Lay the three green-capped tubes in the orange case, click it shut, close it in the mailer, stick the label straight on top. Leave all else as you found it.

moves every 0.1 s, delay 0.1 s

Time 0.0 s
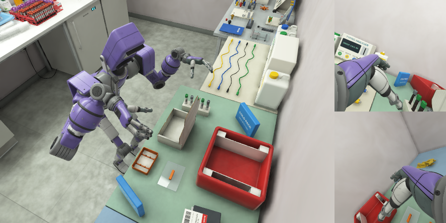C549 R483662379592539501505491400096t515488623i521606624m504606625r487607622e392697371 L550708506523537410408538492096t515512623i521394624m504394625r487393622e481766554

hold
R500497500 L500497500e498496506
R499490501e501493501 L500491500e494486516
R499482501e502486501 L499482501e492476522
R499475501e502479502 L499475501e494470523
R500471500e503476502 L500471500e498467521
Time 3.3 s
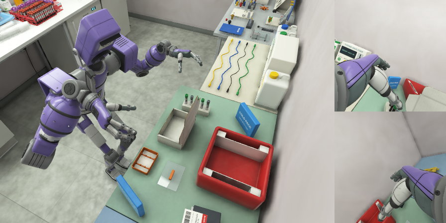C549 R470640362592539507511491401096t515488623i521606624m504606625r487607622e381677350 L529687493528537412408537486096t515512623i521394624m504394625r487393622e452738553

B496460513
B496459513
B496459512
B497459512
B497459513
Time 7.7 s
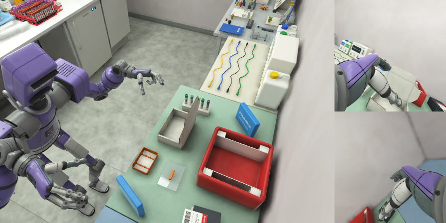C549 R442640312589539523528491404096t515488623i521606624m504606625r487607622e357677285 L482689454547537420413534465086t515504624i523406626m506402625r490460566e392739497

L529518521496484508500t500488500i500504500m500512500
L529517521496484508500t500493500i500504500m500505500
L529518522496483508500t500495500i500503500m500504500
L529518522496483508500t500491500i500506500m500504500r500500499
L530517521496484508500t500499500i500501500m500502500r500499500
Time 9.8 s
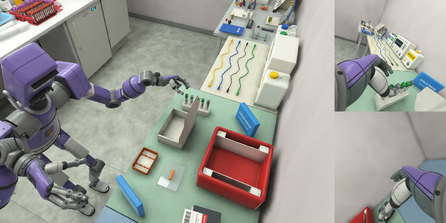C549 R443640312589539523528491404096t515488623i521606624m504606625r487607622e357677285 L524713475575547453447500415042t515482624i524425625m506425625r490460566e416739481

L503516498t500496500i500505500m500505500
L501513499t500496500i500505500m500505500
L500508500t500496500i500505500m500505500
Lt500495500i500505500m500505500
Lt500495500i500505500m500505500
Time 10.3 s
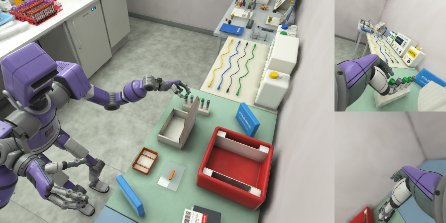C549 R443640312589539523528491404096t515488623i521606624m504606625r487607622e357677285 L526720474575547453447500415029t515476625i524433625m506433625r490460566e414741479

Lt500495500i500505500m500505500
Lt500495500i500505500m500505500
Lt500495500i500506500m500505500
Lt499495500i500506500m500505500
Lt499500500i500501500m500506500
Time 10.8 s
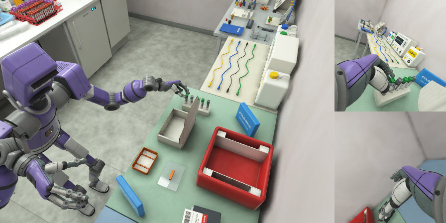C549 R443640312589539523528491404096t515488623i521606624m504606625r487607622e357677285 L526720474575547453447500415015t516470625i524440626m506440626r490460566e414742479

Lt500494499i499503499m500502499r500500499
Lt501487496i499505497m500503497r500500497
Lt502481494i498508497m500505496
Lt502482494m500507496r500500497
Li498509497r500500497
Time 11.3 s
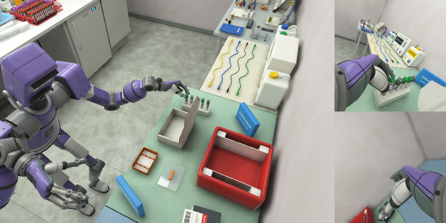C549 R443640312589539523528491404096t515488623i521606624m504606625r487607622e357677285 L526720474575547453447500415012t515468625i524441625m506442625r490460564e414742479

Lt501484495i498510497
L500498500r500500497
L500486500
L500472500r500499497e513489507
L499464498501500500500e517485509
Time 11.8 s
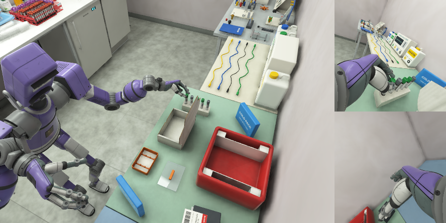C549 R443640312589539523528491404096t515488623i521606624m504606625r487607622e357677285 L526719474575547453447500415011t515468625i524441626m507442625r490460560e415741479

L497463493503502501500
L491467481508505501500t502484495m499507497r500499498
L485471469513508502500
L481477461515511503500
L481481459516511503500
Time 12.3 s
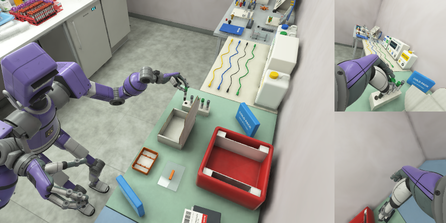C549 R443640312589539523528491404096t515488623i521606624m504606625r487607622e356677285 L523703468572551454443506418011t515468625i523441626m506442625r490458557e423733483

L481487459516511503500
L481492459516512503500e512486505
L481499459516512503500
L481503459517511503500
L481505459516511503500
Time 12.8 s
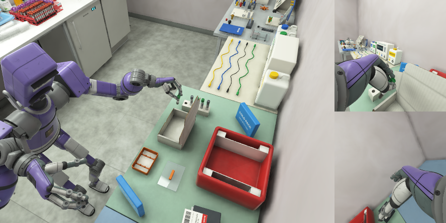C549 R443640312589539523528491404096t515488623i521606624m504606625r487607622e357677285 L512696445559569459427526437011t515468625i523441626m506442625r490458556e430727485

L481506459516511503500
L481507459516511503500
L481508459516511503500
L481508458516512503500
L481507459515512503500e516492479
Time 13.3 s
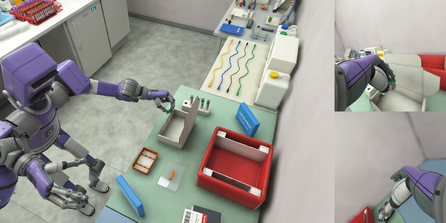C549 R443640312589539523528491404096t515488623i521606624m504606625r487607622e357677285 L501700424549582472415537462011t515468624i523441626m506442625r490458556e437723479

L481507459515511503500e516491476
L481508459516511503500
L481511458516511503500
L481513458516511503500
L481516459516511503500
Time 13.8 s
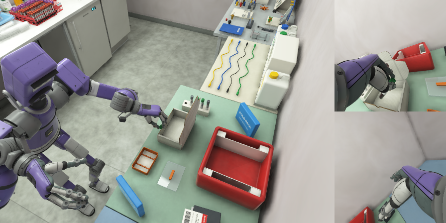C549 R443640312589539523528491404096t515488623i521606624m504606625r487607622e356677285 L492704405541590486409540489011t515468624i523441626m506442625r490458556e445719465

L480519458516511503500
L480522457516511503500e510489473
L480525458516511503500e514479478
L481528460515511503500e509484475
L482529463514510503500e500496471
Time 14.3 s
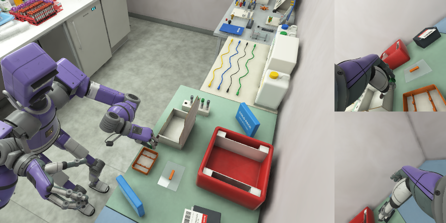C549 R443641312589539523528491404096t515488623i521606624m504606625r487607622e357677285 L480716382536593509408534521011t515468624i523441626m506443625r490458556e450714449

L485525469511508502500e496502473
L490519477508506501500e496502481
L495510489504503501500
hold
hold
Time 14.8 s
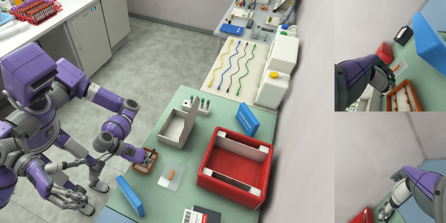C549 R443640312589539523528491404096t515488623i521606624m504606625r487607622e356677285 L474727369535591521411526537011t515468624i523441626m506443625r490458556e449714438

hold
L499507499500501500500
L498515499i499510496m500505498r500499499
L499518500
L499516500
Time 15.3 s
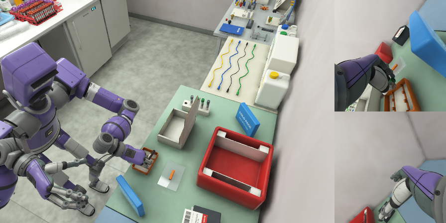C549 R443640312589539523528491404096t515488623i521606624m504606625r487607622e356677285 L473729369535591521411525538011t515468624i524441626m506443625r490458556e448715438

L499513500
L499510500
L500506500
hold
hold
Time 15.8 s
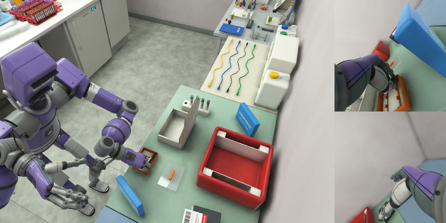C549 R443640312589539523528491404096t515488623i521606624m504606625r487607622e356677285 L473736369535591521411525538011t515468624i525442626m506442625r490457555e447718440

hold
Lt501492498i499505499m500503499
Lt501500500i500501500m500501500
Lt500501500i500499500m500499500
Lt500501500i500498500m500498500
Lt500501500m500497500
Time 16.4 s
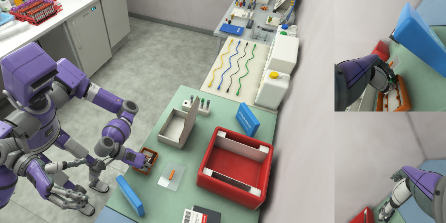C549 R443640312589539523528491404096t515488623i521606624m504606625r487607622e356677285 L473736369535591521411525538014t515470625i525441626m506442625r490457555e447718440

Lt500502500i500497500m500497500
Lt500507500i499491500m500491500r500502504
Lt500512500i499486500m500486500r500501505
Lt500516499i499484499m500483500r500501505
Lt500513499i500487499m500486500r500501506
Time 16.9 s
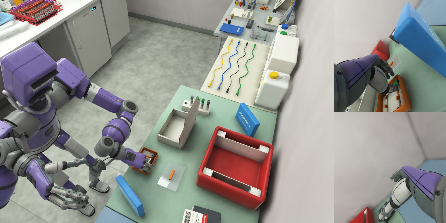C549 R443640312589539523528491404096t515488623i521606624m504606625r487607622e356677285 L473736369535591521411525538030t515476625i524431626m506432625r490458559e447718440

Lt500507500r500501505
Li500496500r500501504
hold
hold
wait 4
L500493500
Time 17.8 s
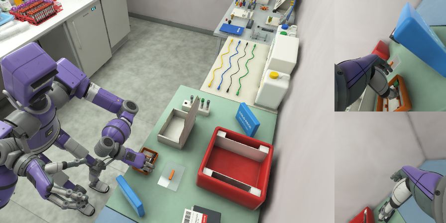C549 R443640312589539523528491404096t515488623i521606624m504606625r487607622e356677285 L473736369535591521411525538056t515489625i524418625m506418625r490460566e447718440

L501481501499500500500
L505475508496498499500
L511478521492493498500e507493517
L517484532489490498500
L520489537487488497500
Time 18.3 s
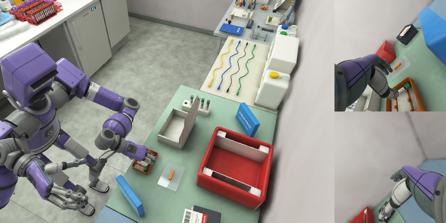C549 R442641312589539523528491404096t515488623i521606624m504606625r487607622e356677285 L476727374535592516409530530056t515489625i524418625m506418625r490460566e449716442

L521492537486488497500
L521493538486488497500
L521494538486488497500e494502538
L520494538486487496500e492500536
L521494538486487496500e491500535
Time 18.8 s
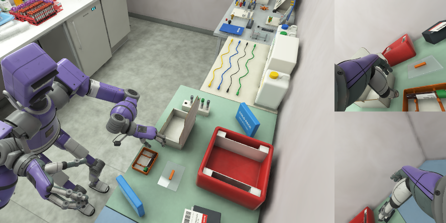C549 R442640312589539523528491404096t515488623i521606624m504606625r487607622e357677285 L486723391538593502408538505056t515489625i524418625m506418625r490460566e447717461

L521494539486487496500
L520495538487488497500
L520493538486488497500
L521494538486487497500
L520494538486487496500e488495528
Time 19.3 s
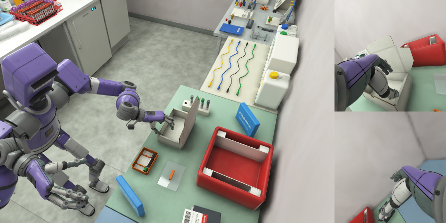C549 R443640312589539523528491404096t515488623i521606624m504606625r487607622e357677285 L497720411544589488412540474056t515489625i524418625m506418625r490460566e441718479

L520495538486487496500e488493527
L520494538486488497500
L521494537486488497500
L520495537486488497500
L520495538486487496500
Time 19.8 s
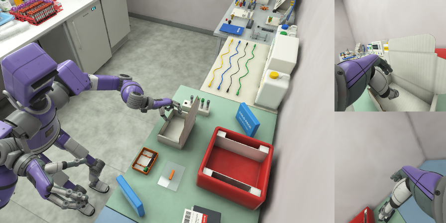C549 R442640312589539523528491404096t515488623i521606624m504606625r487607622e357677285 L509716432554580476425534443056t515489625i524418625m506418625r490460566e435715492

L520495537487487496500e490495515
L520494537486487497500
L520494537486488497500
L520495537486488497500
L520495537486487496500e495499505
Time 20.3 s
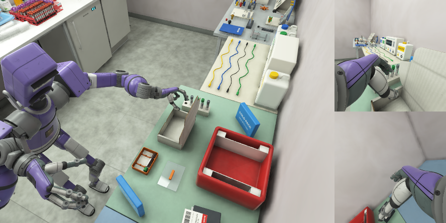C549 R443640312589539523528491404096t515488623i521606624m504606625r487607622e357677285 L519713449564571470440521423056t515489625i524418625m506418625r490460566e429713499

L519495536487487496500
L519495535487488497500
L517495531489490497500
L513496524491492498500
L508498515494495498500
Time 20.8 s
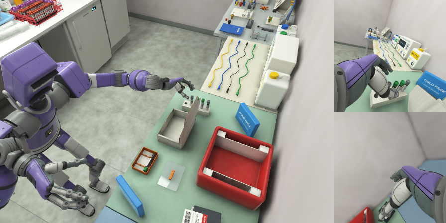C549 R443640312589539523528491404096t515488623i521606624m504606625r487607622e356677285 L530709469575559469460503408056t515489625i524418625m506418625r490460566e428714500

hold
L501500501500499500500
hold
hold
L508504496t500494500i500505500m500505500
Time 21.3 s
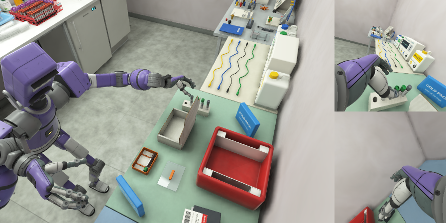C549 R443640312589539523528491404096t515488623i521606624m504606625r487607622e356677285 L531709471576557469463500407056t515489625i524418625m506418625r490460566e428714499

L516508493
L520512491i500505500m500505500e511503486
L518514493t500496500i500505500m500505500
L513515495t500496500i500505500m500505500
L507516497t500496500i500505500m500505500
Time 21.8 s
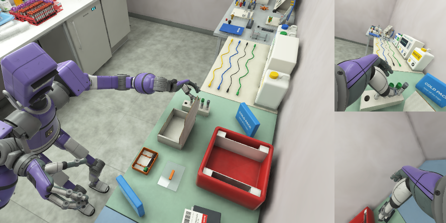C549 R443640312589539523528491404096t515488623i521606624m504606625r487607622e356677285 L539714468576557469463500407042t515482625i524425625m506425625r490460566e432715494

L503516498t500495500i500505500m500505500
L501514499t500495500i500505500m500505500
L500508500t500495500i500505500m500505500
Lt500494500i500505500m500505500
Lt500494500i500505500m500505500
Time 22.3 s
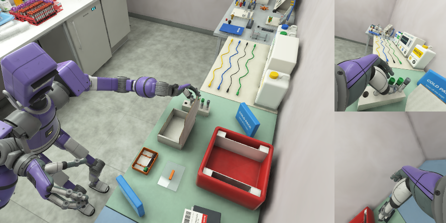C549 R443640312589539523528491404096t515488623i521606624m504606625r487607622e356677285 L541721467576557470463500407027t515475625i524433625m506433625r490460566e432718492

Lt500494500i500505500m500505500
Lt500495500i500505500m500505500
Lt500494500i500505500m500506500
Lt500494500i500505500m500506500
Lt500497499i499501500m500502499
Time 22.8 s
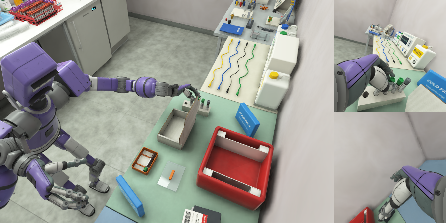C549 R443640312589539523528491404096t515488623i521606624m504606625r487607622e356677285 L541721467576557470463500407014t516468625i524440626m506440626r490460566e432718492

Lt500491497i499503499m500503498
Lt501485494i499506497m499506496r500500497
Lt501482494i499508497m499508496
Lr500500497
Lr500500497
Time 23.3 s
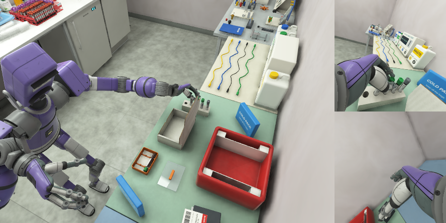C549 R443640312589539523528491404096t515488623i521606624m504606625r487607622e356677285 L541721467576557470463500407011t515466624i524440625m506440625r490460563e432718492

hold
L500498500t502484495r500500497
L500486500
L500473500r500499497
L499464498501501500500e510485502
L496463494503502501500
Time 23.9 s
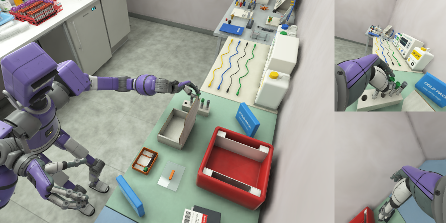C549 R443640312589539523528491404096t515488623i521606624m504606625r487607622e356677285 L541713467576557469463500407011t515466624i524440625m506440625r490459558e433717492

L488467484507506502500i498508497r500499499
L480473473512510503500
L476479466515512504500
L475482465515512505500r500499499e508489498
L475488465515512505500e508489497
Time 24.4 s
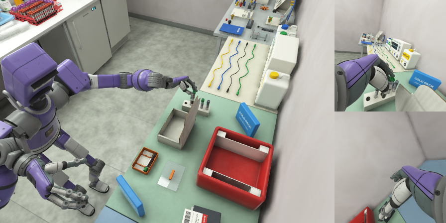C549 R442640312589539523528491404096t515488623i521606624m504606625r487607622e357677285 L532699455569566470450514415011t515466624i524440625m506440625r490458557e437710492

L475492465516512505500
L476497465515512505500
L476501465515513505500
L476505465515513505500
L476506466515512505500e508498488
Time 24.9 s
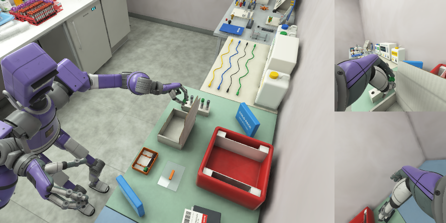C549 R443640312589539523528491404096t515488623i521606624m504606625r487607622e357677285 L520697439558578476433529432011t515466624i523440625m506440625r490457556e442707488

L476507464515512505500e510497485
L475507463515512505500
L475508464515512505500
L475507465515513505500
L476507465515513505500
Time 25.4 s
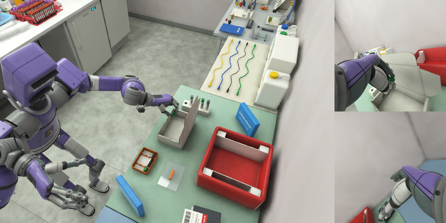C549 R443640312589539523528491404096t515488623i521606624m504606625r487607622e357677285 L505701419546588489417539460011t515466624i523440625m506440625r490457556e447706480

L476508464515512505500e511497474
L475508463514512504500e513487476
L475509464514512504500e516467484
L475511464515512505500e517456484
L476514466515511505500e515458480
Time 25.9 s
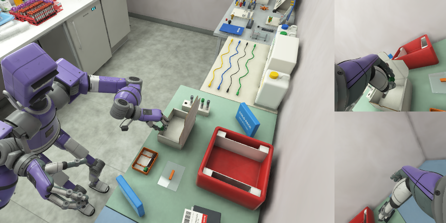C549 R443640312589539523528491404096t515488623i521606624m504606625r487607622e357677285 L492706401539592505409539491011t515466624i523440625m506440625r490457556e453700468

L475517465515512506500e511468472
L475520464515512506500e508478466
L475522464515512505500e505487463
L475526465515512505500e502493461
L474527464514512505500e500490459
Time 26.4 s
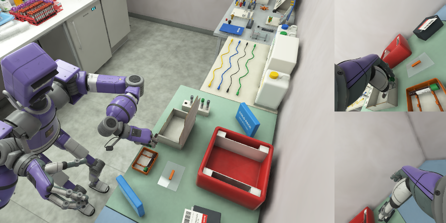C549 R443641312589539523528491404096t515488623i521606624m504606625r487607622e357677285 L480714385534592521406531517011t515466624i523440625m506440625r490457556e458685453

L476528466513512505500e498484460
L481524473511510504500e497484467
L487517482508506502500e497487477
L493509491504503501500t501485495e498492487
hold
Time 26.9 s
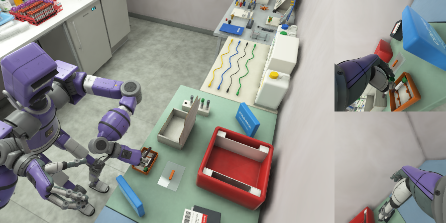C549 R443640312589539523528491404096t515488623i521606624m504606625r487607622e357677285 L469727370533587536410518540011t515466624i523440625m506440625r490457556e457679434

L500500500
hold
L500501500
L500507500e500497500
L500514500e500495499
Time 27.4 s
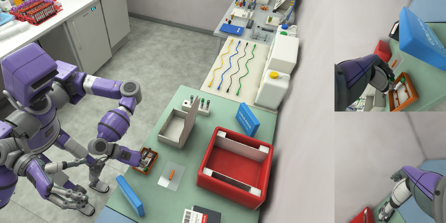C549 R443640312589539523528491404096t515488623i521606624m504606625r487607622e357677285 L468728370533587536410518540011t515466624i523440625m506440625r490457556e457678433

L500516500500501500500e500499499
L499515500e500505499
L499513500e500507500
L500510500e500504500
L500505500
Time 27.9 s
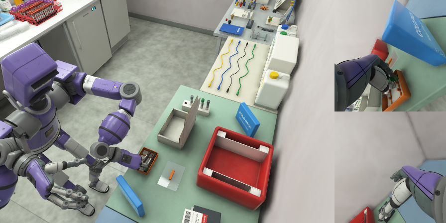C549 R443640312589539523528491404096t515488623i521606624m504606625r487607622e357677285 L468735370533587536410518541011t515466624i523440625m506440625r490457556e457679432

hold
L500500500
hold
Lt500488496i499506498m500506497
Lt500496499i500502499m500502499
Lt500501500i500499500m500499500
Lt500501500i500499500m500499500
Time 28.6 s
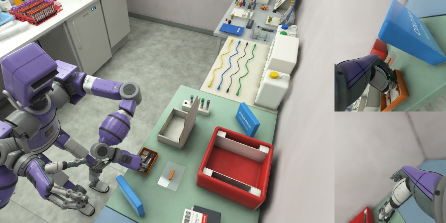C549 R443640312589539523528491404096t515488623i521606624m504606625r487607622e357677285 L468737370533587535410518541012t515467624i524440625m506440625r490457556e457679432

Lt500501500i500498500m500498500
Lt500502500i500497500m500498500
Lt500506500i500494500m500495500r500501502
Lt500511500i500490500m500490500r500501505
Lt500514500i500486500m500486500r500501505
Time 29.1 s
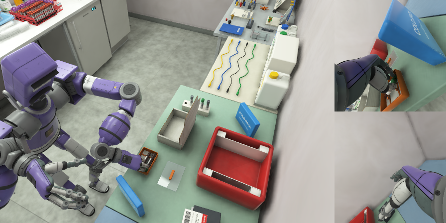C549 R443640312589539523528491404096t515488623i521606624m504606625r487607622e357677285 L468736370533587535410518541018t515469625i524437625m506437626r490457556e457679432

Lt500515500i500485500m500485500r500501506
Li500490500r500501505
Lr500501504
hold
hold
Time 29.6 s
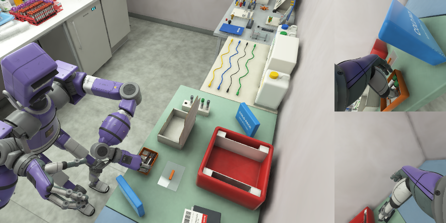C549 R443640312589539523528491404096t515488623i521606624m504606625r487607622e357677285 L468736370533587535410518541055t515488625i524418625m506419626r490459564e457679432

Lr500500501
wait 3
L500498500
L500488501
L501477504498499500500e501481506
L505474515493497500500e503475520
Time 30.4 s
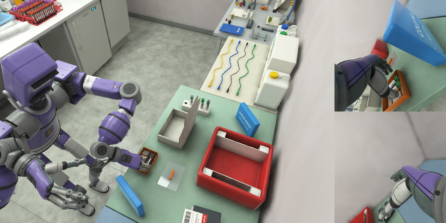C549 R443640312589539523528491404096t515488623i521606624m504606625r487607622e357677285 L468733371533587535410518541056t515489625i524418625m506418626r490460566e457678432

L509478527489494500500e505481537
L512486536486492500500e504494547
L514489540484491500500e502501555
L514493541483491500500e498504558
L516493541483491500500e493504558
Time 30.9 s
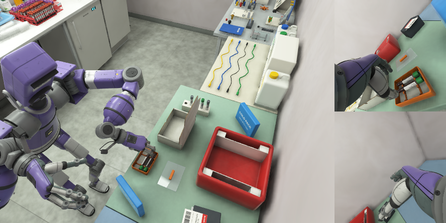C549 R443641312589539523528491404096t515488623i521606624m504606625r487607622e356677285 L474725386530594518407525525056t515489625i524418625m506418626r490460566e459671451

L519492541483491499500e488504559
L522493542483491500500
L525492542483491500500
L528493542484492499500
L531493542484492499500
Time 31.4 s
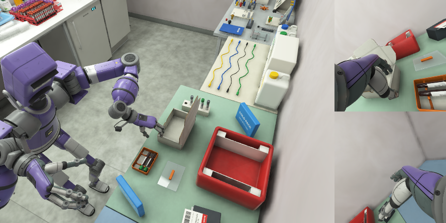C549 R443640312589539523528491404096t515488623i521606624m504606625r487607622e356677285 L483721404529595496405530503056t515489625i524418625m506418626r490460566e452674482

L533493542484491499500
L535493542483491500500
L537493544483491499500
L536494544483491499500
L535494543483491499500
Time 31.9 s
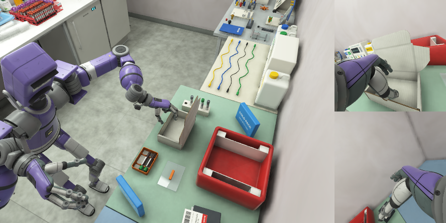C549 R443640312589539523528491404096t515488623i521606624m504606625r487607622e356677285 L501717425533591473406528480056t515489625i524418625m506418626r490460566e436678505

L535493542483491500500
L535493541484492499500
L535494542483491499500
L536495543483491499500
L535494542483491499500
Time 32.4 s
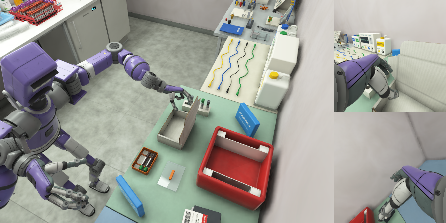C549 R442640312589539523528491404096t515488623i521606624m504606625r487607622e356677285 L519714446539579453411519458056t515489625i524418625m506418626r490460566e426678513

L534494541484491499500
L533494540484491500500
L531494537485492500500
L526495529488494499500
L519497521492495499500
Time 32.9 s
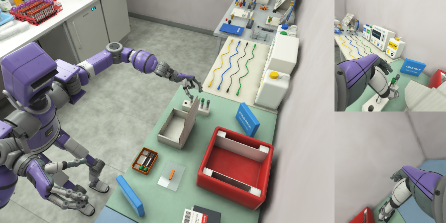C549 R443640312589539523528491404096t515488623i521606624m504606625r487607622e356677285 L539710468548561437419503441056t515489625i524418625m506418626r490460566e426679513

L509499511496497499500
L503499504
hold
L500500500
L501501499t500498500i500503500m500503500
L505505493t500495500i500505500m500505500
